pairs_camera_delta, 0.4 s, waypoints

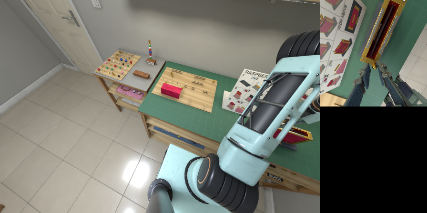R 656 96 596, 0 51 86, 26 83 -49, 22. Base. Camera 720, 0 -52 -85

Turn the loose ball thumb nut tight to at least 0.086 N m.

position x=+1 y=+2 z=+1 rotation rx=+0.0 ry=-15.5 rz=-26.2 | base forward=+0 left=-1 turn_left=+0.0
